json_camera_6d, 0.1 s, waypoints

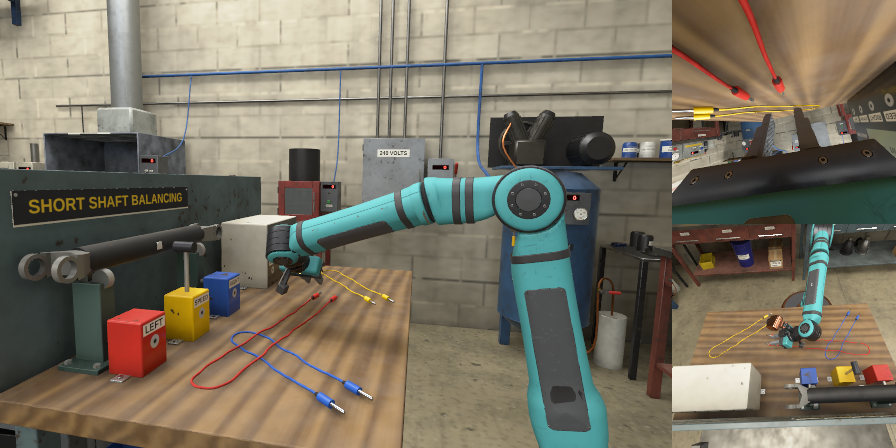R -64 162 1155, 29 49 82, -93 -6 36, 28. Base. Camera 351, 2 -99 -11
{"arm": {"position": [-0.064, 0.162, 1.155], "rotation": [-0.225, 0.869, -0.441, -0.930, -0.058, 0.362], "gripper": 0.028}, "base": [0.000, 0.000, 0.000]}

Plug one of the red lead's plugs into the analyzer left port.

{"arm": {"position": [-0.065, 0.201, 1.163], "rotation": [-0.225, 0.866, -0.446, -0.930, -0.054, 0.364], "gripper": 0.028}, "base": [0.000, 0.000, 0.000]}
